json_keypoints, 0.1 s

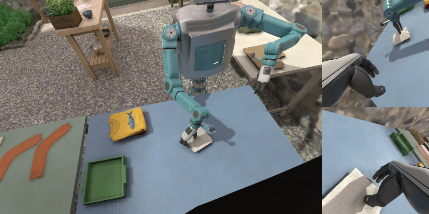R 567 -283 41, -6 16 -98, 28 -94 -17, 50, tips 15 14 124, 21 79 125, 4 79 126. L 440 162 203, 4 -2 -100, -83 56 -5, 36, tips 15 -21 124, 21 -72 125, 4 -73 125. Base. Camera 948 -444 938, -60 4 -80, 23 97 -12
{"right": {"points": [573.4, -302.4, 158.8, 556.8, -249.5, 46.7, 576.7, -315.6, 34.5], "thumb": [15.4, 14.2, 124.1], "index": [21.4, 79.2, 125.3], "middle": [4.4, 79.5, 125.6]}, "left": {"points": [434.2, 164.7, 322.5, 416.2, 177.4, 201.2, 462.9, 146.1, 204.0], "thumb": [15.0, -21.1, 124.1], "index": [21.0, -72.1, 125.1], "middle": [4.1, -72.5, 125.0]}, "base": [0.0, 0.0, 0.000]}

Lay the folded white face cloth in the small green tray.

{"right": {"points": [573.3, -302.4, 153.8, 556.9, -249.6, 41.7, 576.7, -315.6, 29.6], "thumb": [15.5, 13.9, 124.1], "index": [21.4, 79.4, 125.3], "middle": [4.4, 79.5, 125.5]}, "left": {"points": [434.3, 164.8, 322.5, 416.3, 177.4, 201.3, 463.0, 146.2, 204.1], "thumb": [15.2, -21.1, 124.1], "index": [21.0, -72.0, 125.1], "middle": [4.1, -73.4, 124.9]}, "base": [0.0, -0.2, 0.000]}
